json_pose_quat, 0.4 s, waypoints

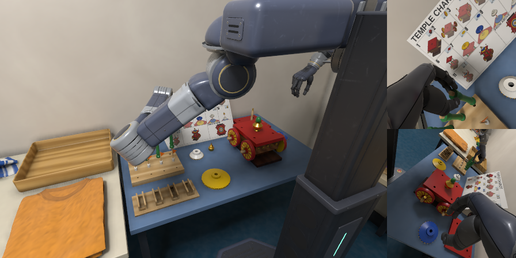R 423 -420 243, 0 0 -100, 0 100 0, 39, tips 15 20 124, 24 74 126, 7 73 125, -10 41 66, -22 39 59. L 513 261 139, 0 0 -100, -97 26 0, 16, tips 15 -32 125, 24 -63 125, 7 -63 125, -10 -41 59, -21 -40 53. Base. Camera -343 458 625, 82 -30 -49, -35 -94 -2
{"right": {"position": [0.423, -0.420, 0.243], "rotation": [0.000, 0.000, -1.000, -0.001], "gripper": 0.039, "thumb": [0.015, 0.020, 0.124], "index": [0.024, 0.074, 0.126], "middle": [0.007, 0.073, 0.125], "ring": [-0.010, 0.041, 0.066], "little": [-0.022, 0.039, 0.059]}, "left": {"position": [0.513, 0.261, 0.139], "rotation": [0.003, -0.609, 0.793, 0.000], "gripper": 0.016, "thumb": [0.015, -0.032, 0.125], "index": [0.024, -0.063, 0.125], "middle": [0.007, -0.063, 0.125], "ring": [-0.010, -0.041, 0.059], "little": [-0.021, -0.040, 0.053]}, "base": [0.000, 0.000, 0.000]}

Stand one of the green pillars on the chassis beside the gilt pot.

{"right": {"position": [0.424, -0.420, 0.242], "middle": [0.007, 0.074, 0.126]}, "left": {"position": [0.506, 0.179, 0.172], "rotation": [0.003, -0.609, 0.793, 0.001], "gripper": 0.001, "thumb": [0.017, -0.055, 0.115], "index": [0.022, -0.052, 0.121], "middle": [0.006, -0.050, 0.119], "ring": [-0.011, -0.042, 0.056], "little": [-0.021, -0.041, 0.052]}}
